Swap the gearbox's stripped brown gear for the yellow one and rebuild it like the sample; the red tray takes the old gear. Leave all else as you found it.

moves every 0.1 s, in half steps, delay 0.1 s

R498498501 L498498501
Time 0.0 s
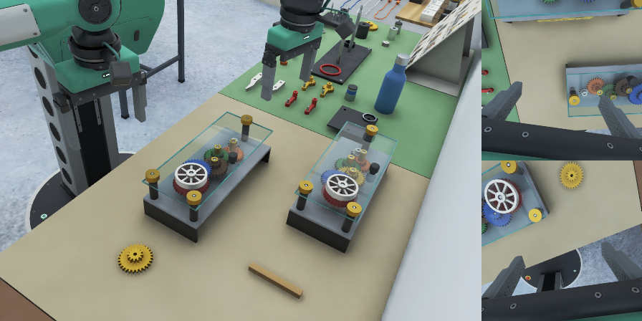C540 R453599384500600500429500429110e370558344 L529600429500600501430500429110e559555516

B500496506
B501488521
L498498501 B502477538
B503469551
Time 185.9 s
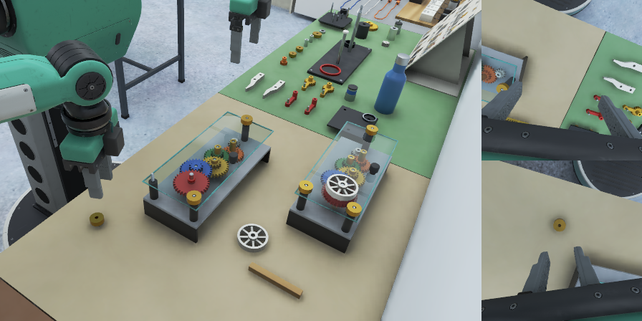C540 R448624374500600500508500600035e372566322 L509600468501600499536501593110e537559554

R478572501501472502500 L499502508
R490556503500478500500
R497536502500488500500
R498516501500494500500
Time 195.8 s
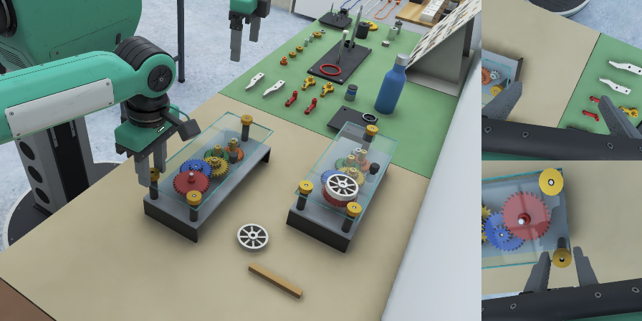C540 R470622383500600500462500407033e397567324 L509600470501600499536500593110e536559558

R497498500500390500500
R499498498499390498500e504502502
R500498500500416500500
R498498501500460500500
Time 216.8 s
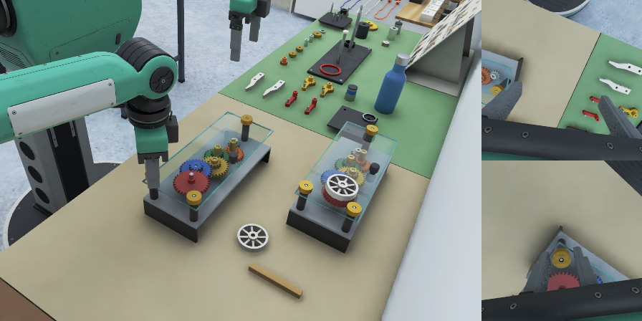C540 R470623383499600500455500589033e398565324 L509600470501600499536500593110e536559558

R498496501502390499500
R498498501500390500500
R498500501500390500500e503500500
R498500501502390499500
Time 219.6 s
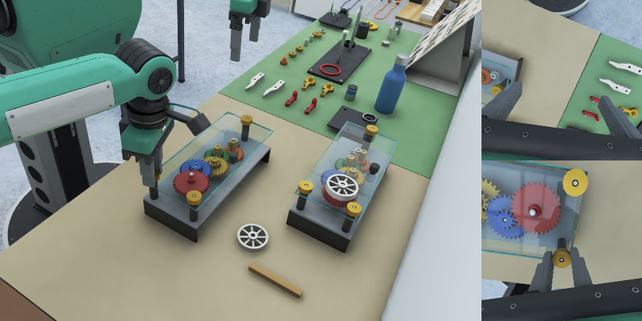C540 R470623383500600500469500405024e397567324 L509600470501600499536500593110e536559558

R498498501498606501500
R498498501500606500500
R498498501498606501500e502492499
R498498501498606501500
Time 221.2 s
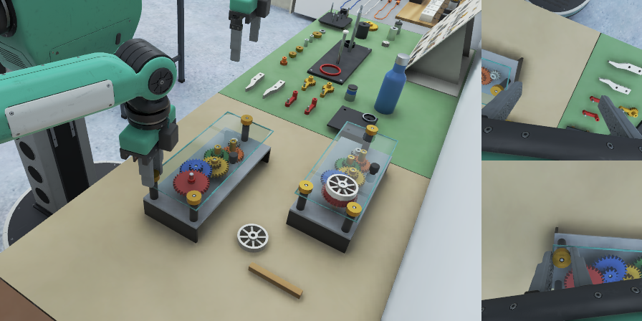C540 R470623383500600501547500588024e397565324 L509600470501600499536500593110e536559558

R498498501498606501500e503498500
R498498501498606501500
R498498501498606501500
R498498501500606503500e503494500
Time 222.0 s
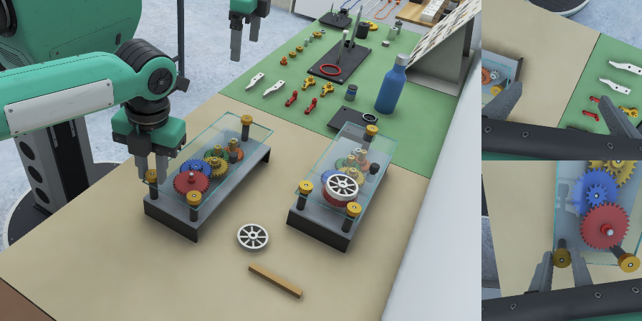C540 R470623383500600500594500466025e397564324 L509600470501600499536500593110e536559558

hold
hold
R497498500500500500511
hold
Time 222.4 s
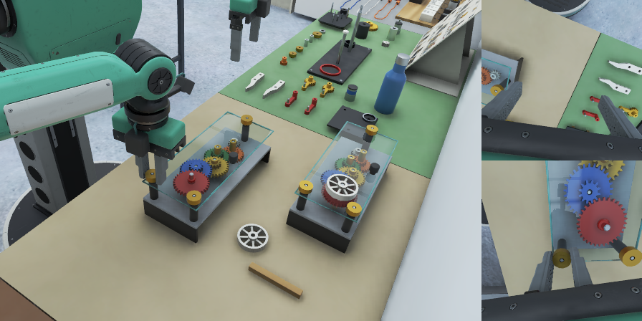C540 R470623383500600501592500461028e397564324 L509600470501600499536500593110e536559558

hold
hold
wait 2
R498480501
R504462499500498500535
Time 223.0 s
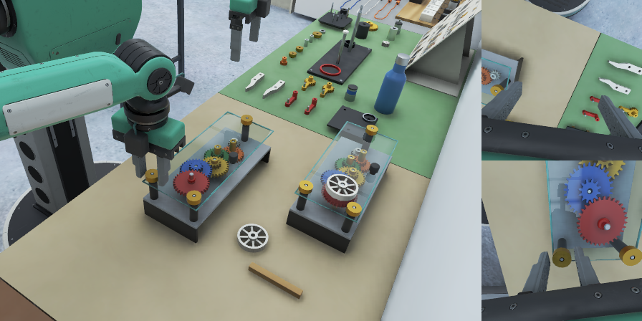C540 R470623383500600501592500461035e397564324 L509600470501600499536500593110e536559558

R534464493500492500500
R564478484500482500500e546488514
R584490477500478500500e556492517
R593496476500478500500e564498521
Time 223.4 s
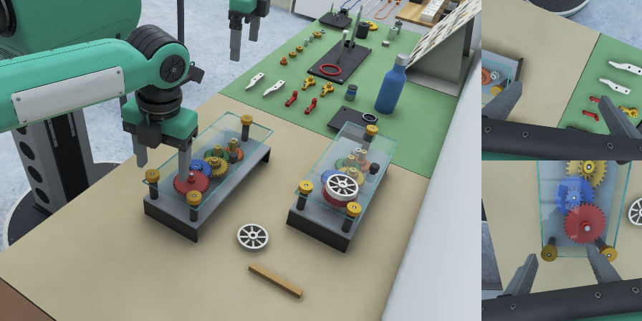C540 R479616380500600501595500469070e405560326 L509600470501600499536500593110e536559558

R593500476499478498500
R593500476499478498500
R592508474499476498500
R589520476499476498500
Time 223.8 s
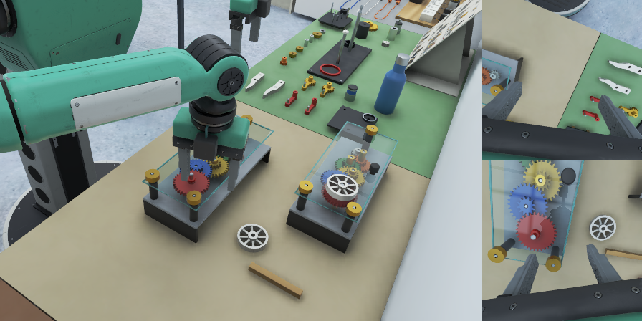C540 R500616375499600501599501486070e419561332 L509600470501600499536500593110e536559558

R574544479499478498500
R557566484499478498500
R536578489500478497500
R518578494500480497500
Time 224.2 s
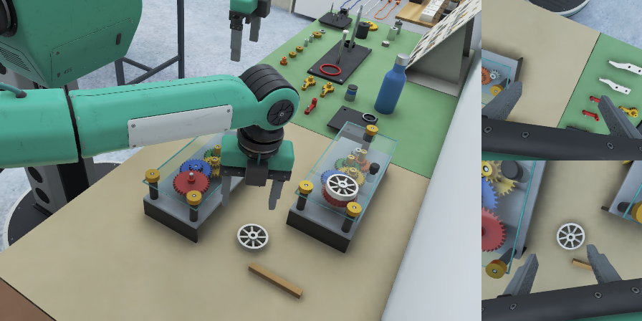C540 R514625371499600501600501501070e428566336 L509600470501600499536500593110e536559558

R506562498499486498500
R500540500499492498500
R497518500
hold
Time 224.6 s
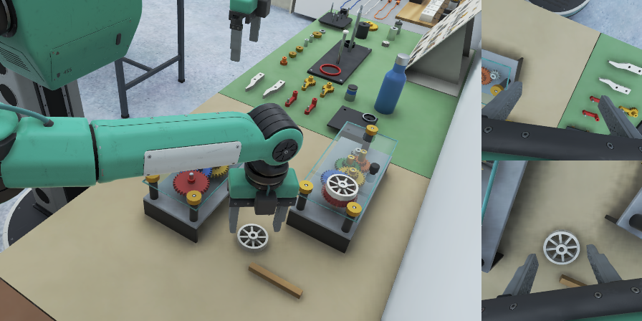C540 R517639370499600501599501512070e430573338 L509600470501600499536500593110e536559558

hold
R498512501
R498526501
R498530501e509510506
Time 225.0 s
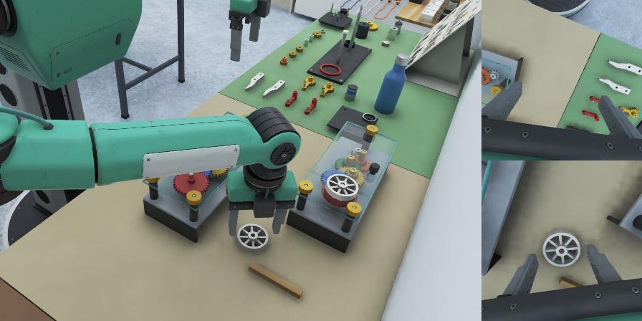C540 R517642370500600501599500512070e430575338 L509600470501600499536500593110e536559558

R498522501
R498510501
hold
R497498500
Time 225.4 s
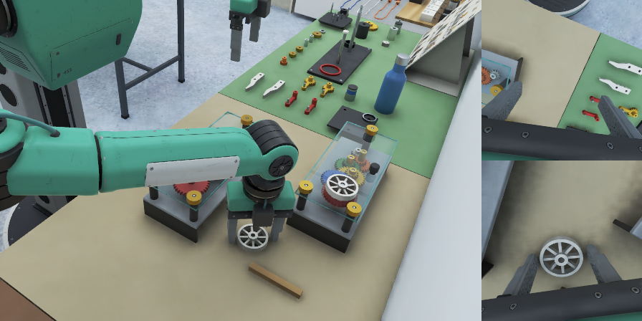C540 R517646370500600501599500512070e431576338 L509600470501600499536500593110e536559558

R497498500500500500460
R497498500500500500460
R498498501500500500460
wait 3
R499498498500500500460
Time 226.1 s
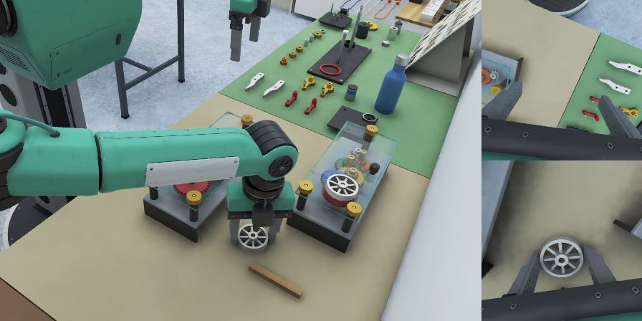C540 R517646370500600501599500512056e431576338 L509600470501600499536500593110e536559558

R499498498500500500490
R498498501500500500490
R498498501500500500490
hold
hold
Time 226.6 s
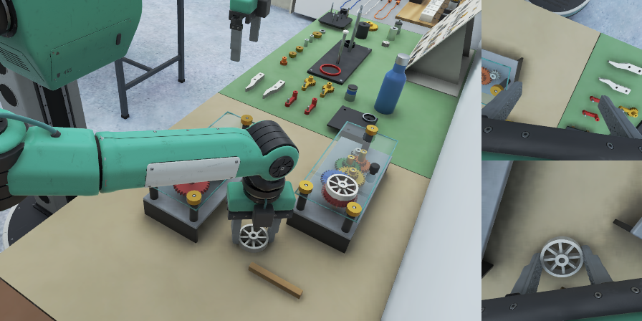C540 R517646370499600501599501512056e431576338 L509600470501600499536500593110e536559558

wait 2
R497484500
R497466500499498498500
R497440502499490498500
R492420506500480500500
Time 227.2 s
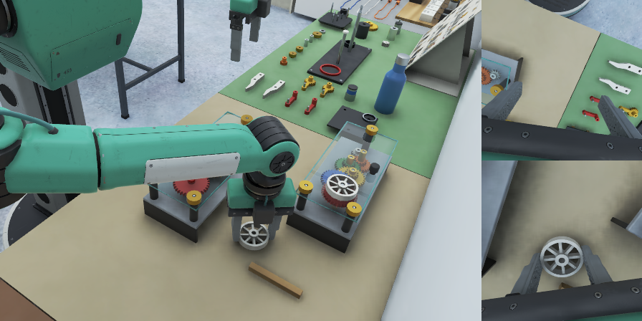C540 R517643370500600500599500513056e430574338 L509600470501600499536500593110e536559558

R483410507501476502500
R472412512501474502500
R455422520500472500500
R438436530500472500500
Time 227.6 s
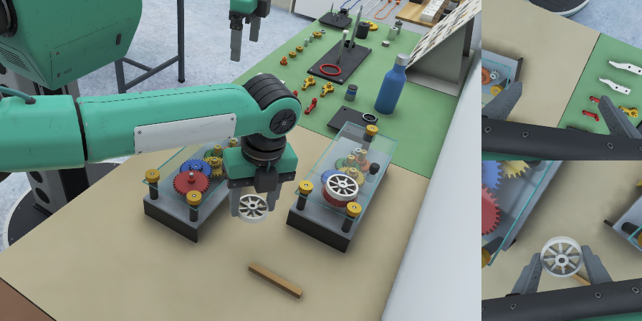C540 R513623372500600500595500532055e425564335 L509600470501600499536500593110e536559558

R423462537500474500500
R417484539501474502500
R419494538501476502500
R427500535501478502500e464494484
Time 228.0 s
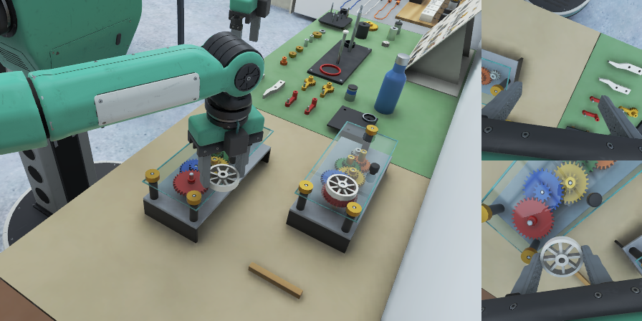C540 R499616379500600500588500548055e418562331 L509600470501600499536500593110e536559558

R447508525501484502500e475498489
R469512515501490502500
R486510508
hold
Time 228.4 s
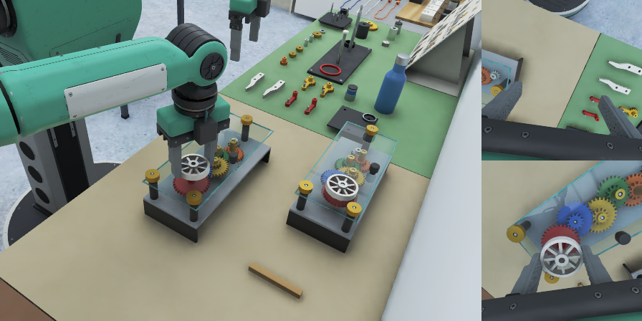C540 R487617385500600500581500559055e412561329 L509600470501600499536500593110e536559558

hold
hold
R498504501
R498510501
R498514501
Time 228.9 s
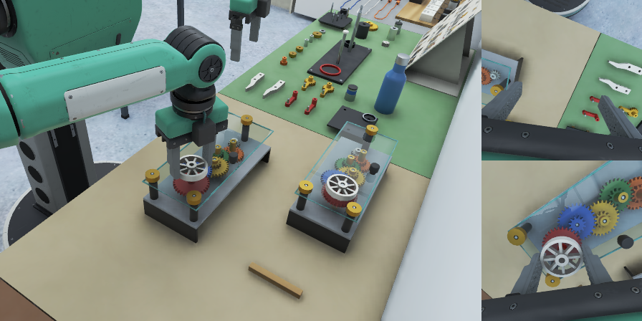C540 R487618385499600500581500559056e412562329 L509600470501600499536500593110e536559558

R498514501
R497514500
R497512500
hold
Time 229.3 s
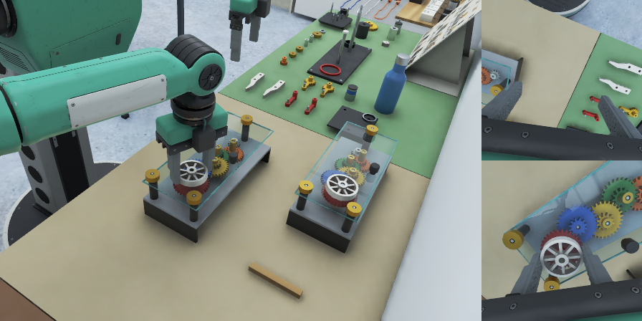C540 R487621385499600500581500559056e412563329 L509600470501600499536500593110e536559558

R498500501
hold
hold
R498506501
R498512501
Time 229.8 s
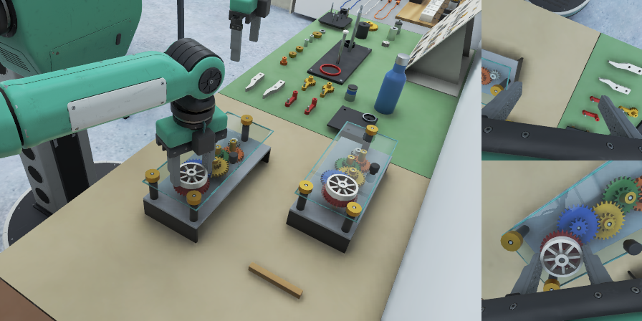C540 R487622385499600500581500559055e413564329 L509600470501600499536500593110e536559558

R498518501
R497524500
R497526500
hold
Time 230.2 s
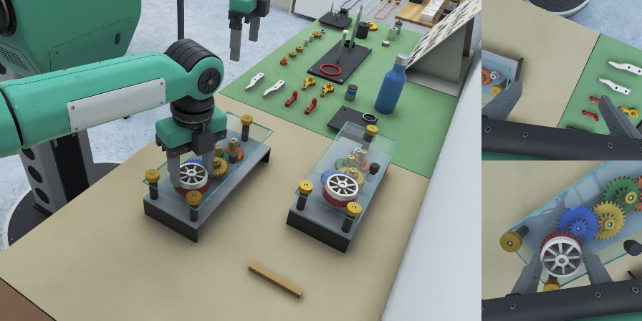C540 R487623385500600500581500559055e413564329 L509600470501600499536500593110e536559558

R497524500
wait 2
R497512500
R497500500
R498494501
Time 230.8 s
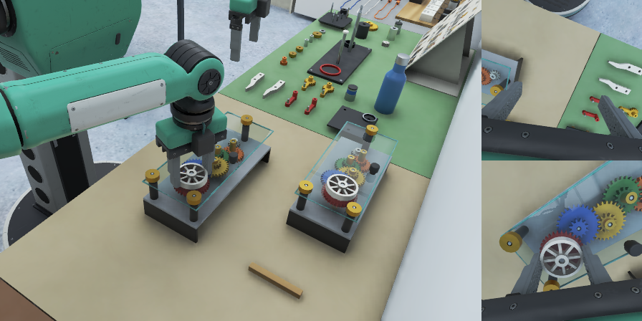C540 R487623385499600500581500559055e413565329 L509600470500600499536500593110e536559558

R498490501
hold
hold
hold
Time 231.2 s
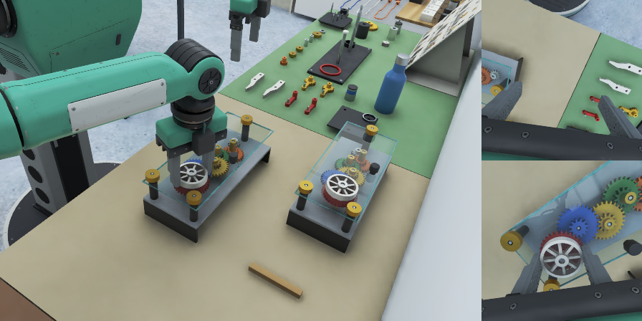C540 R487623385500600500581500559055e412564329 L509600470501600499536500593110e536559558

R498498501
R498502501
hold
R498502501500500500515
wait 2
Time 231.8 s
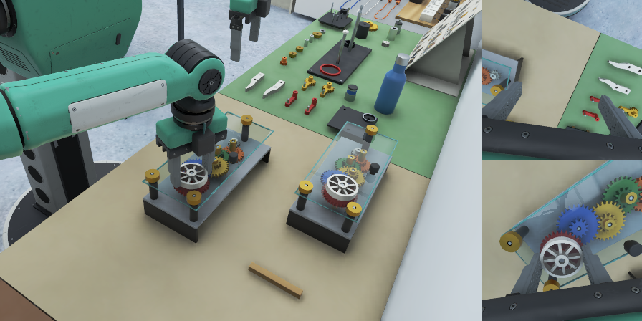C540 R487623385499600500581500559070e413565329 L509600470501600499536500593110e536559558

hold
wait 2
R497478500
R497454500500500500540
R493432497
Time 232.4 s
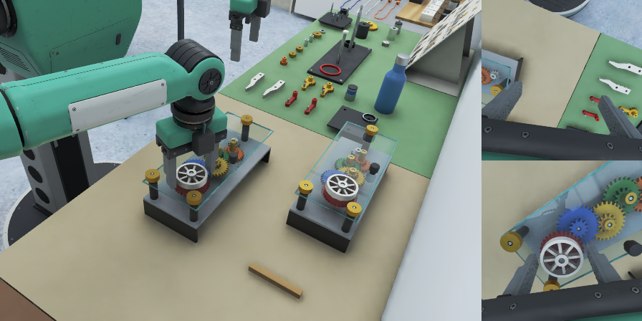C540 R487622385499600500581500559070e412564329 L509600470501600499536500593110e536559558

R487420495
R466420487
R446430479e445468485
R428452471
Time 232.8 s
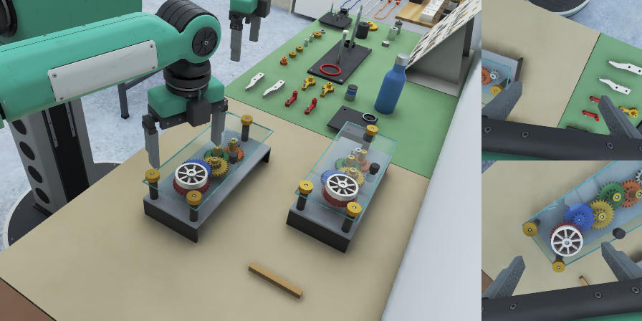C540 R483606384499600500581500559110e408557328 L509600470500600499536500593110e536559558

R417474466
R411490465
R411496465
R415500467
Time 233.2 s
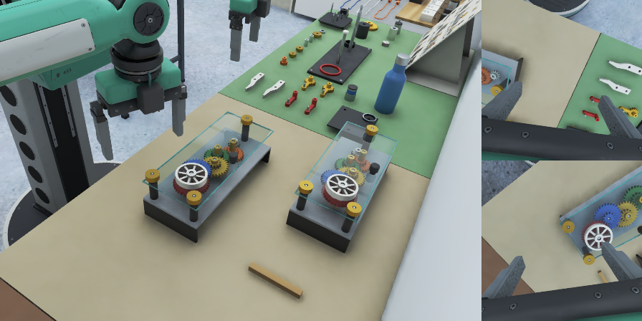C540 R466599376500600500581500559110e390555324 L509600470501600499536500593110e536559558

R426500472
R444498481
R464498487
R481500494
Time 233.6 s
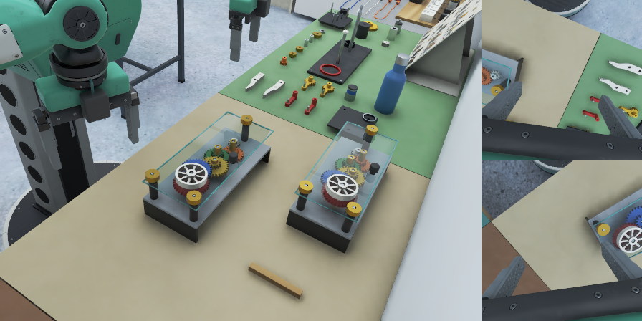C540 R450599370500600500581500559110e370559322 L509600470501600499536500593110e536559558

hold
hold
hold
hold
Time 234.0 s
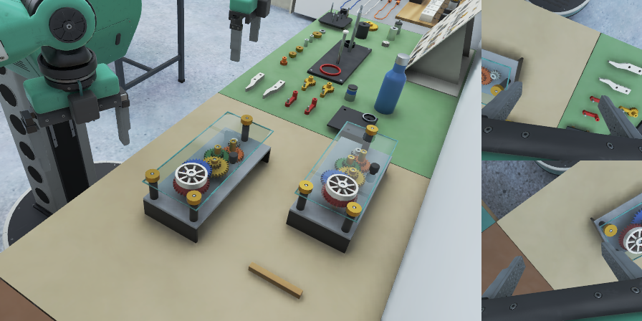C540 R448599369499600500581500559110e369559322 L509600470501600499536500593110e536559558

hold
hold
hold
hold
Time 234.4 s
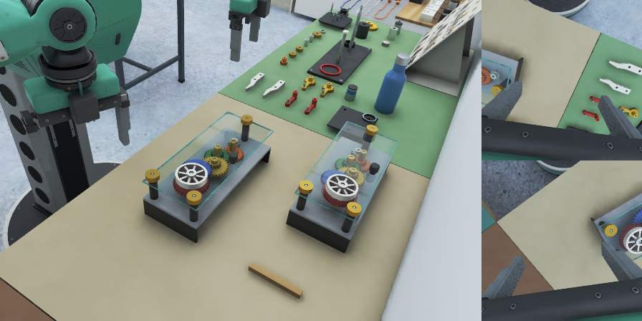C540 R448599369499600500581500559110e369559322 L509600470501600499536500593110e536559558

hold
hold
hold
hold
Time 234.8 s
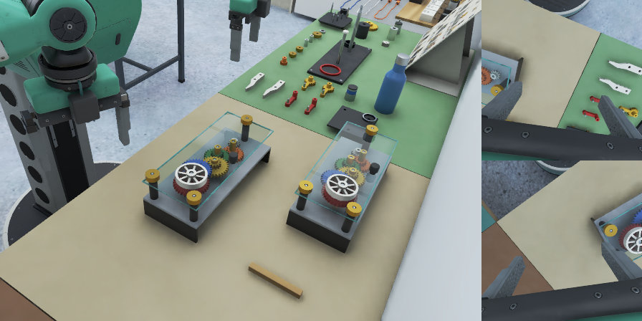C540 R448599369499600500581500559110e369559322 L509600470501600499536500593110e536559558

done
